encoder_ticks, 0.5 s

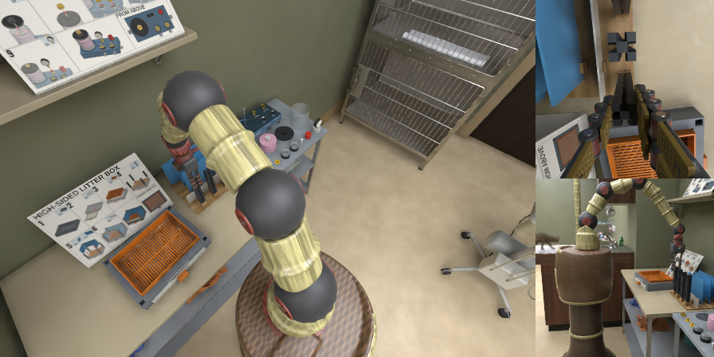R joints 11 31 31 81 0 37 -97, 641 -118 198, 0 0 -100, -100 7 0, 25. Torso joints 344. Base. Camera 27 135 1075, 37 -44 -82, -76 -65 0
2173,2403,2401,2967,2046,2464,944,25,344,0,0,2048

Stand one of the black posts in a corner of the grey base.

2169,2368,2393,2986,2046,2487,948,1,344,0,0,2048
